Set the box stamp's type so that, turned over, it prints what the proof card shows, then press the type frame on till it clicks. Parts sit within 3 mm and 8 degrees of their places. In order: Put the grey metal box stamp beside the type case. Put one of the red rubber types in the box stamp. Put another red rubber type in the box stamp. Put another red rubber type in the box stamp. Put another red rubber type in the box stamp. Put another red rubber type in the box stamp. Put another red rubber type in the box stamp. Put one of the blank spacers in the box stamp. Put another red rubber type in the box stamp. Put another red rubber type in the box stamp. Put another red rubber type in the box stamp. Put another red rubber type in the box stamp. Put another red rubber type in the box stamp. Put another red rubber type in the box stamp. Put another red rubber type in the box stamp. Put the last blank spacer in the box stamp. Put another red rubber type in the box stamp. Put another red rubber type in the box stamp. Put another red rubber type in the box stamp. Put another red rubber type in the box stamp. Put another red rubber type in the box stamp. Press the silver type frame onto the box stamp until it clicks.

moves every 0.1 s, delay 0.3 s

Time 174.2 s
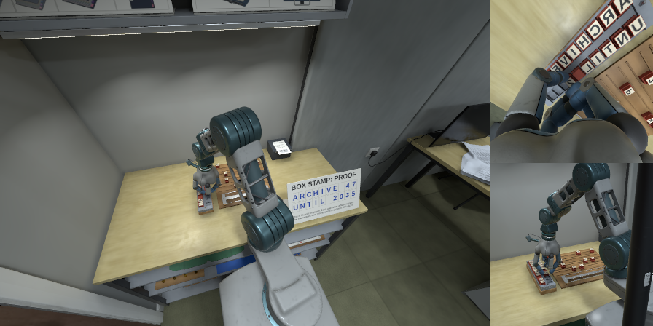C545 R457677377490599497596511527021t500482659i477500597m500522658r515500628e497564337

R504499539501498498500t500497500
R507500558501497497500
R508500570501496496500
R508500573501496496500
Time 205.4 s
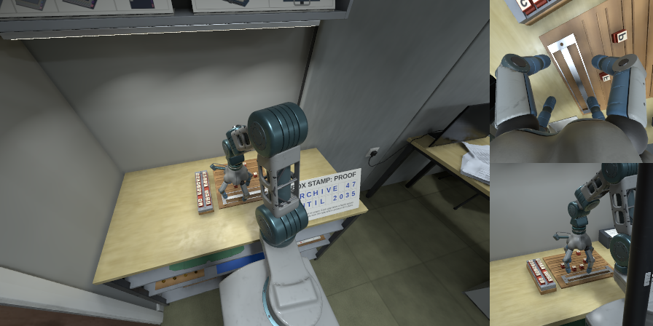C545 R495671374500600500577500564102t500439658i560500658m500561658r439500658e519556328

R507512502500493499500
R501507500
hold
hold
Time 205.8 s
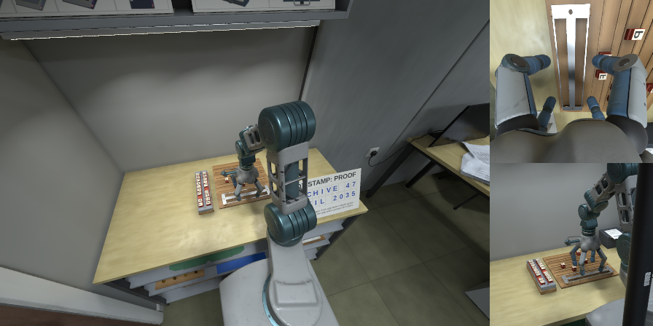C545 R504676378500600500552500586102t500439658i561500658m500561658r439500658e525558333

hold
R501508500
R501515500
R501517500
R500514500
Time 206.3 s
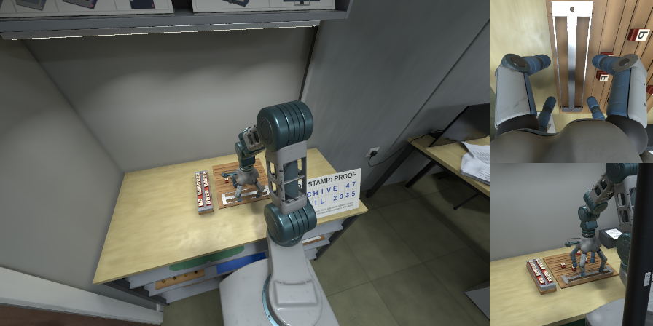C545 R504678378500600500551500586102t500439658i561500658m500561658r439500658e524558334

R500510500
R500506500
hold
hold
